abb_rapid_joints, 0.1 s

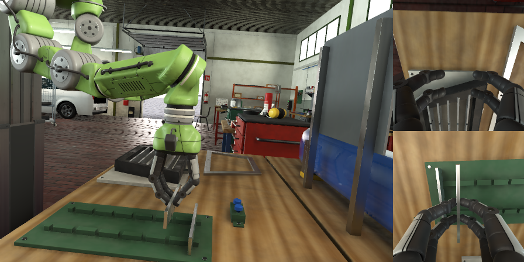R joints 26 21 44 34 138 122 -69, 563 -437 84, 0 0 -100, -100 0 0, 1, tips 19 -8 146, 18 8 146, -18 8 146, -18 -9 146. L joints 27 -14 66 58 124 142 -82, 450 383 101, 0 1 -100, 100 0 0, 46, tips 18 31 131, 18 -31 131, -18 -31 131, -18 31 131. Torso joints 795. Base. Camera 633 -995 288, -6 99 -12, 99 7 8
T_ROB_R: MoveAbsJ [26.5,21.3,43.6,33.9,137.9,122.0,-68.6], vmax, fine, tool0;
T_ROB_R: g_MoveTo 0.5;
T_ROB_R: Set_thumb [18.6,-8.1,145.7];
T_ROB_R: Set_index [18.4,8.4,145.6];
T_ROB_R: Set_middle [-18.4,7.7,146.3];
T_ROB_R: Set_ring [-18.4,-8.7,146.0];
T_ROB_L: MoveAbsJ [26.7,-14.4,66.2,58.4,124.3,142.0,-82.1], vmax, fine, tool0;
T_ROB_L: g_MoveTo 45.9;
T_ROB_L: Set_thumb [18.4,31.0,130.8];
T_ROB_L: Set_index [18.4,-30.8,130.8];
T_ROB_L: Set_middle [-18.4,-30.8,130.8];
T_ROB_L: Set_ring [-18.4,30.8,130.8];
Set_torso [794.6];
Set_base [0.0,0.0,0.0];

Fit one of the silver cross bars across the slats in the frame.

T_ROB_R: MoveAbsJ [26.4,21.6,43.9,33.5,137.6,122.6,-68.9], vmax, fine, tool0;
T_ROB_R: g_MoveTo 0.0;
T_ROB_R: Set_thumb [18.6,4.5,139.3];
T_ROB_R: Set_index [18.4,-8.2,137.1];
T_ROB_R: Set_middle [-18.4,-12.5,135.7];
T_ROB_R: Set_ring [-18.4,10.4,135.8];
T_ROB_L: g_MoveTo 45.5;
T_ROB_L: Set_thumb [18.4,31.2,130.9];
T_ROB_L: Set_index [18.4,-30.6,130.9];
T_ROB_L: Set_middle [-18.4,-30.6,130.9];
T_ROB_L: Set_ring [-18.4,30.6,130.9];
Set_base [0.1,0.1,0.0];
